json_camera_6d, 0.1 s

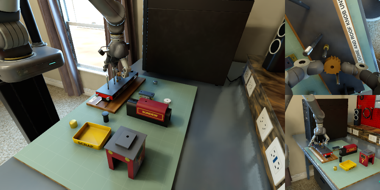R -119 -108 790, -1 84 55, -65 -42 63, 31, tips 0 -29 158, 30 108 170, 0 25 160, -30 100 175. Base. Camera 456, 2 -83 -55
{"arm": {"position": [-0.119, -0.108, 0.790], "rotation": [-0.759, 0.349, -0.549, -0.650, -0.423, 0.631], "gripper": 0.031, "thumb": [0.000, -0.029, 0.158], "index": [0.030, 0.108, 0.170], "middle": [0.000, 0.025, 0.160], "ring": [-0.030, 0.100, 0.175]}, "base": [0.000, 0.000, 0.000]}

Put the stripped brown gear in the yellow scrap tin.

{"arm": {"position": [-0.119, -0.131, 0.774], "rotation": [-0.763, 0.348, -0.545, -0.646, -0.428, 0.631], "gripper": 0.016, "thumb": [0.000, -0.024, 0.156], "index": [0.030, 0.108, 0.171], "middle": [0.000, 0.018, 0.157], "ring": [-0.030, 0.099, 0.175]}, "base": [0.000, 0.000, 0.000]}
